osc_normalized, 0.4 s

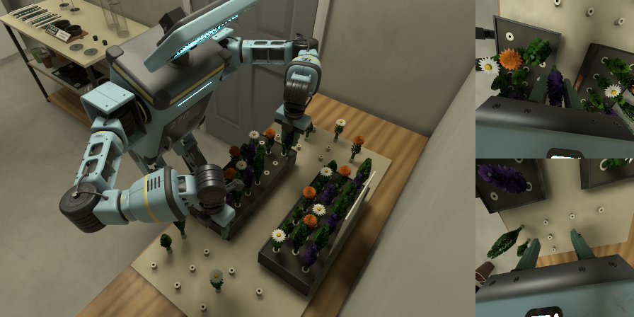R 494 -306 212, -1 0 -100, 100 1 -1, 60. L 481 118 216, 0 1 -100, 100 0 0, 32. Base. Camera 827 -622 1014, -41 52 -75, 79 61 -1

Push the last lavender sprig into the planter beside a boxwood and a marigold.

[0.316, -0.315, -0.310, 0.000, 0.000, 0.000, -0.09, -0.188, -0.096, -0.089, 0.000, 0.000, 0.000, 0.46, 0.000, 0.000, 0.000]
